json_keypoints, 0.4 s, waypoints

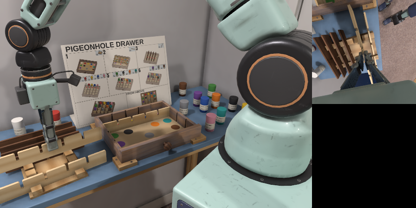R 508 143 107, -1 0 -100, -97 25 1, 5. Camera -44 377 489, 57 -69 -44, -76 -65 2
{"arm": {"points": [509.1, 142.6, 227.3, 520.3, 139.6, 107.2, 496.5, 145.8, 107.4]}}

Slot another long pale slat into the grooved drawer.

{"arm": {"points": [490.0, 4.6, 234.3, 499.8, 4.0, 114.3, 480.6, 9.6, 114.3]}}
